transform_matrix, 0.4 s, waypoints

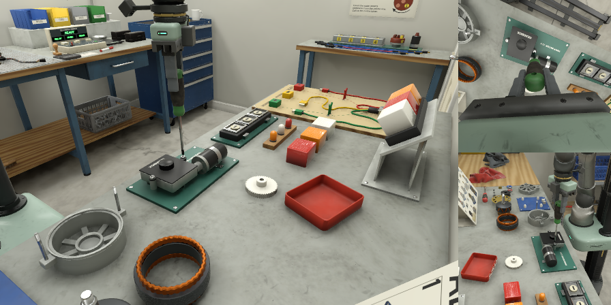R 328 417 232, 0 0 -100, -47 88 0, 31. Base. Camera 784 -44 415, -50 72 -48, 82 57 0
matrix: -0.885 -0.467 0.000 0.328 -0.467 0.885 -0.001 0.417 0.000 -0.001 -1.000 0.232; gripper: 0.031
base: 0.000 0.000 0.000

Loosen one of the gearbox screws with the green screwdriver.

matrix: -0.908 0.418 -0.001 0.328 0.418 0.908 -0.001 0.420 0.001 -0.001 -1.000 0.232; gripper: 0.022
